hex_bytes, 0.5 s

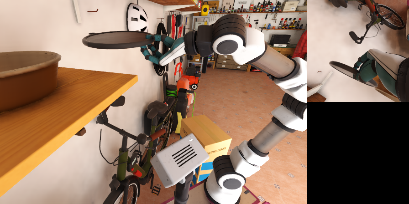R -18 58 517, -81 -38 44, -33 92 20, 4, tips 16 36 124, 26 53 125, 4 56 124, -12 56 122. Camera 1666, 0 48 88, 100 1 0

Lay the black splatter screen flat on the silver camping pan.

1956A7A047AB436950FFE80C8088007FC81580A8008008007FB814808
